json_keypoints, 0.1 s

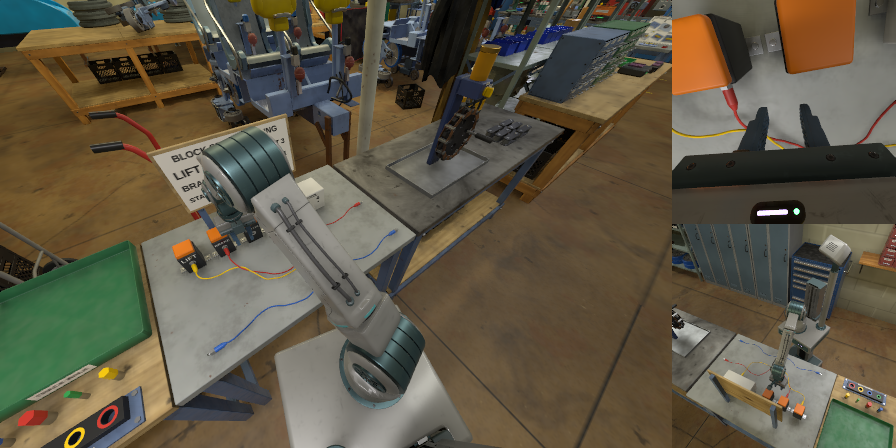R 559 246 88, 1 0 -100, 18 -98 0, 36. Base. Camera -3 121 708, 62 -24 -75, -36 -93 0
{"arm": {"points": [557.9, 245.9, 208.2, 553.7, 273.2, 88.1, 563.7, 218.3, 88.2]}, "base": [0.0, 0.0, 0.000]}

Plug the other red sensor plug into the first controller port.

{"arm": {"points": [570.1, 184.5, 207.3, 570.0, 212.3, 87.3, 570.4, 156.5, 87.4]}}
